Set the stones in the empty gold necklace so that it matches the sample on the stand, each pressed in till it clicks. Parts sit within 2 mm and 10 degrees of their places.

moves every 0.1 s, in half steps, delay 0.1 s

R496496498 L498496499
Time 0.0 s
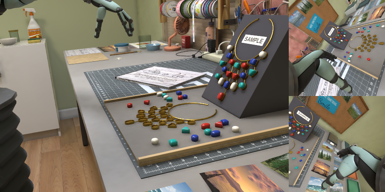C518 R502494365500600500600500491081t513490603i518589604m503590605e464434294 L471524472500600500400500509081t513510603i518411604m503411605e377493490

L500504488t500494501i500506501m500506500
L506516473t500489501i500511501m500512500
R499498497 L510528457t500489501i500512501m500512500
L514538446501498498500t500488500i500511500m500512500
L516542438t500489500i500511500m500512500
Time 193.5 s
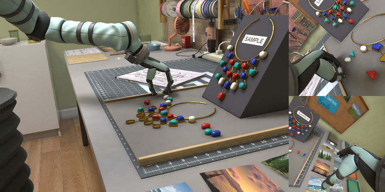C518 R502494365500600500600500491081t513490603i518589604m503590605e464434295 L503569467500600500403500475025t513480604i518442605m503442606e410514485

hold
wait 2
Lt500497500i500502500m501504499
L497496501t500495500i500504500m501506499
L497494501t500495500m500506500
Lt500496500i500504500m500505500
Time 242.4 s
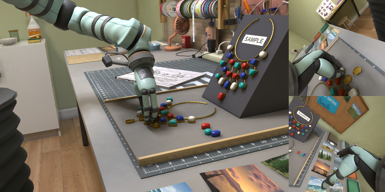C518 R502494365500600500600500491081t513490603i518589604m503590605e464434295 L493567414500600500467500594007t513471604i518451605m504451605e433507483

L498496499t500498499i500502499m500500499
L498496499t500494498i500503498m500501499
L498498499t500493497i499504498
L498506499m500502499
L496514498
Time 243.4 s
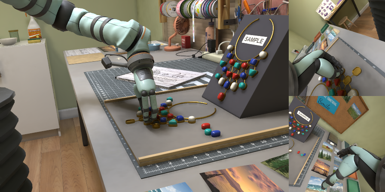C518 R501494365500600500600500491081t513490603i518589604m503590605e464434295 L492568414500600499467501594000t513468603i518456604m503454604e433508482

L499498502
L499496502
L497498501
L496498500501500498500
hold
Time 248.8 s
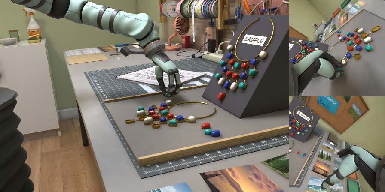C518 R502494365500600500600500491081t513490603i518589604m503590605e464434295 L506565451500600501430500572006t513470604i517453605m503450605e426497490

L444506444e479502505
L466508466t500495499
hold
L498500499
hold
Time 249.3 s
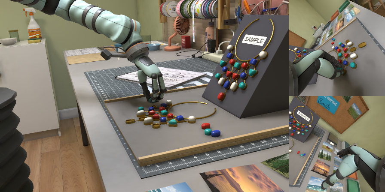C518 R502494365500600500600500491081t513490603i518589604m503590605e464434295 L496565440501600500429500570006t513470604i517453605m503450605e421495491

hold
hold
hold
hold
L499506497
L499514497502502501500
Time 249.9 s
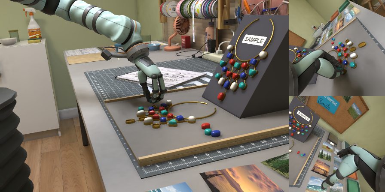C518 R502494365500600500600500491081t513490603i518589604m503590605e464434295 L496566440500600500429500570006t513470605i517453605m503450605e421495491

L499512497
L499508497
hold
L496500498500500500500
hold
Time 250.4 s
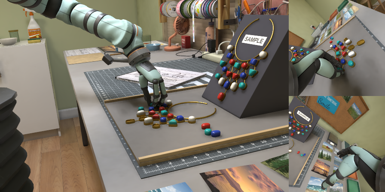C518 R502494365500600500600500491081t513490603i518589604m503590605e464434295 L496569440500600500430500571006t513471605i517453605m503451605e422498490

hold
Lt500497499i500501500m500501500
L496498498t500499500i500499500m500500501
L496496498t500501500m500499500
L498496499t500502500i500498500m500498500
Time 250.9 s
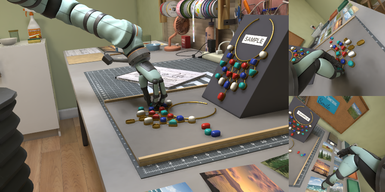C518 R502494365500600500600500491081t513490603i518589604m503590605e464434295 L496569440500600500430500571007t513471605i517453605m503451605e422498490

L498496499t500502500i500497500m500497500
L496494498
L496492498m500498500
L498490499500498500500i500499500m501500500
L500492500500490500500i500499500
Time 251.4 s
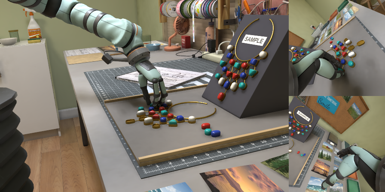C518 R502494365500600500600500491081t513490603i518589604m503590605e464434295 L496568440500600500429500571012t513473605i517450605m503448605e422497491

L501494498500484500500i500499500
hold
L499494497501496498500i500499500
L498496499
hold
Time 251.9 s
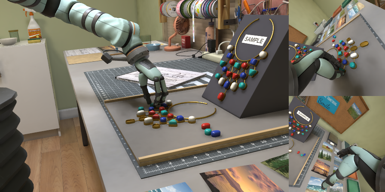C518 R502494365500600500600500491081t513490603i518589604m503590605e464434295 L497567440500600500424500565013t513473605i517448605m504448605e421497491

Lt500496499i500502500m500502500
Lt500494499i500504500m500504500
Lm500504500
Lt500496500i500504500m500504500
Lt500502500i500504500m500505500
Li500504500m500505500
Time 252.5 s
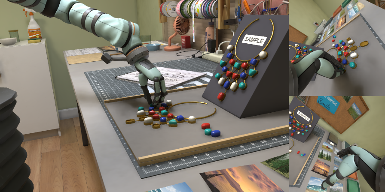C518 R502494365500600500600500491081t513490603i518589604m503590605e464434295 L497568440500600500424500565005t513469604i517452605m504452605e421497491

Li500505500m500506500
Lt500498499i500501500m500501499
Lt500492498i500503498m500502498
Lt500491498i500503498m500502498
L496498498t500494499i500502499m500502499
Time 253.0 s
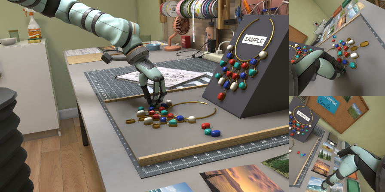C518 R502494365500600500600500491081t513490603i518589604m503590605e464434295 L497568440500600500424500565003t513470604i518456605m504455605e421497491

L496506498
L498514499
L498520499t500495499
L498524499499500502500t500494498i500502499
L498524499t501493498
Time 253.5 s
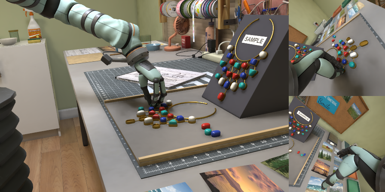C518 R501494365500600500600500491081t513490603i518589604m503590605e464434295 L497568440501600501424500565001t513470604i518456605m503455605e421498490

hold
L496508500
L496496500
L496496498
L496496498
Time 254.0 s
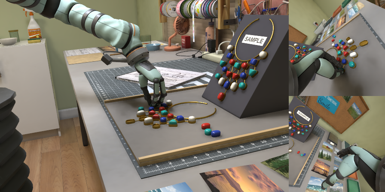C518 R502495365500600500600500491081t513490603i518589604m503590605e464435295 L497568440500600500424500565001t513469604i518456604m503454605e421498491

hold
L497498496
hold
Lt500497499i499499500m500500499
L499496497t500503500i500494501m500495500
L499494497t500506501i500491501m500492500
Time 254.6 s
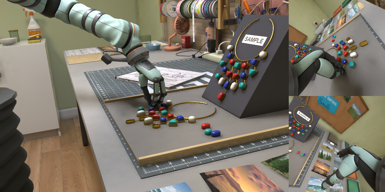C518 R502494365500600500600500491081t513490603i518589604m503590605e464434295 L496568440500600500424500565002t513469604i518455605m503454605e421497491

L499492497t500507500i500491501m500492500
L498484499
L497474496t500502500
L497470489500506500500
L497472480500514500500
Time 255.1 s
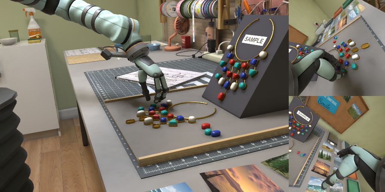C518 R502494365500600500600500491081t513490603i518589604m503590605e464434295 L497564439500600500424500565018t513476604i518446606m503445605e421495491

L496476461500524500500m500501500
L495482443500532500500
L495490431500534500500
L494496424500534500500
L494500428500534500500
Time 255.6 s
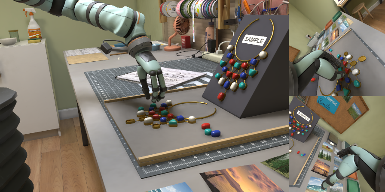C518 R502494365500600500600500491081t513490603i518589604m503590605e464434295 L496560426500600500444500583017t513476605i518446606m503446605e427496489

L495504443500534500500
L497506460500526500500
L496502475500518500500
L496500486
L497500496
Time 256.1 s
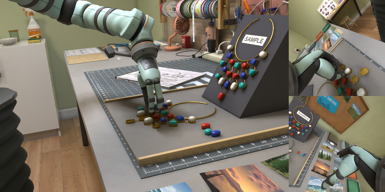C518 R502494365500600500600500491081t513490603i518589604m503590605e464434295 L495562414500600500466499594017t513476605i518446606m503446605e436503484

hold
hold
hold
L488504500
L478514502500502500500
L483522502
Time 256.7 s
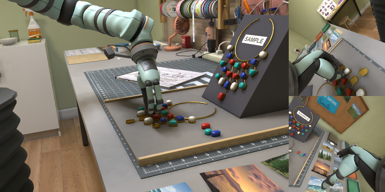C518 R502494365500600500600500491081t513490603i518589604m503590605e464434295 L494563414500600500466499594017t513476605i518446606m503446605e435504484

L493526501
L498518499
L499508497
L499502497
hold
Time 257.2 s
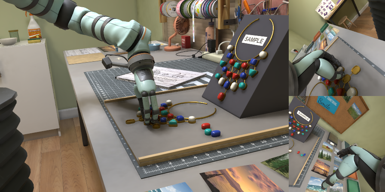C518 R502494365500600500600500491081t513490603i518589604m503590605e464434295 L492569414500600500467500594017t513476605i518446606m503446605e434507483

hold
Lt500497500i500504500m500503500
Lt500495500i500506500m500505500
Lt500495500i500506500m500505500
Lt500495500i500505500
Lt500499499i500503499m500501499
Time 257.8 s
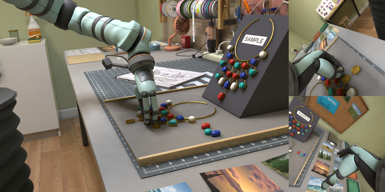C518 R502494365500600500600500491081t513490603i518589604m503590605e464434295 L493569414500600500467500594010t513472605i518449606m503449606e434507483

Lt500495498i500505498m501502499
hold
L498496499t500494498
L496492498t500495499m500503499
L496490498
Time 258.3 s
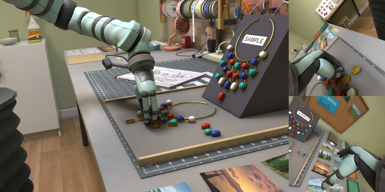C518 R502494365500600500600500491081t513490603i518589604m503590605e464434295 L493569414500600500467500594008t513471604i518451606m504450605e434507483

L498490499t501495499
L498492499
L498494499
L498494499
hold
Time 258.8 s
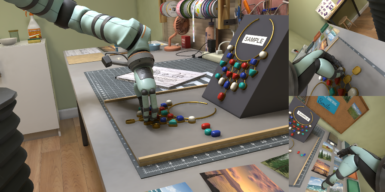C518 R502494365500600500600500491081t513490603i518589604m503590605e464434295 L492568414500600500467500594008t513472605i518451605m504451605e434506483

hold
hold
L496484498
L494474494
L483476481
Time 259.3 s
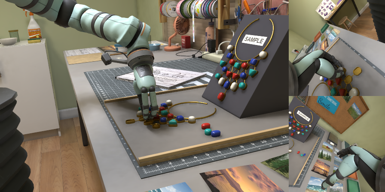C518 R502494365500600500600500491081t513490603i518589604m503590605e464434295 L492565414500600500467500594008t513472605i518451605m504451605e434505484

L468484466
L460500460498500499500
L462516461
L477514476
L491506491
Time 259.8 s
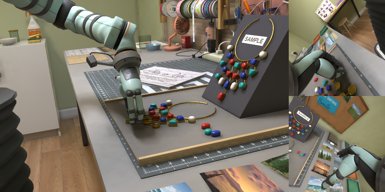C518 R502494365500600500600500491081t513490603i518589604m503590605e464434295 L484566406500600500467500594008t513472605i518451605m504451605e433507483

L497508496
L498514499
L498512499
L498508499
hold
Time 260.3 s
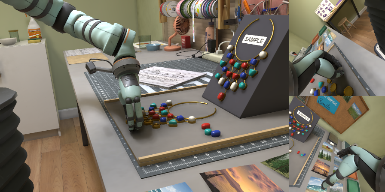C518 R502494365500600500600500491081t513490603i518589604m503590605e464434295 L484569405500600500467500594008t513472605i518451605m504451605e432509482

L498498499
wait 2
Lt501497500i500502500m500501500
L498494499t499500500i500501500m500501500
Lt500501500i500499500m500499500
L498498499t500502500i500498500m500498500
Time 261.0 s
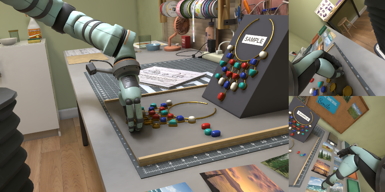C518 R502494365500600500600500491081t513490603i518589604m503590605e464434295 L484569406500600500467500594009t513472605i518451606m504450606e432510482

Lt500502500i500497500m500497500
L497494496t500503500i500497500m500497500
L497488496t500503500i500495500m500496500e501504498
L498482499
L498476499
